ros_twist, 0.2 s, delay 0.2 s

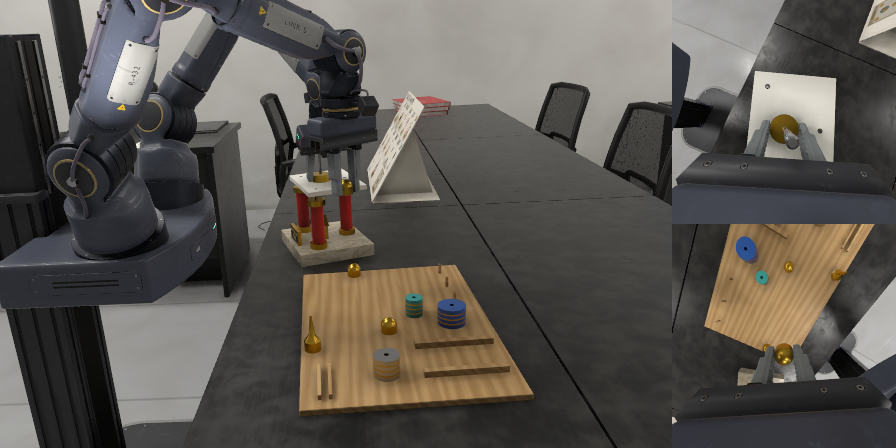R 463 -138 222, 0 0 -100, -82 -57 0, 25. L 405 158 176, -14 42 -90, 95 32 0, 39. Base. Camera 481 -1149 483, -4 95 -31, 100 2 -6

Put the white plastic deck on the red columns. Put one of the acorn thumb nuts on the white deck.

right_twist: {linear: {x: 0.000, y: 0.000, z: 0.000}, angular: {x: 0.00, y: 0.00, z: 0.00}}
right_gripper: {position: 0.018}
left_twist: {linear: {x: -0.001, y: -0.002, z: -0.005}, angular: {x: 0.00, y: 0.00, z: 0.00}}
left_gripper: {position: 0.034}
cmd_vel: {linear: {x: 0.000, y: 0.000}, angular: {z: 0.00}}
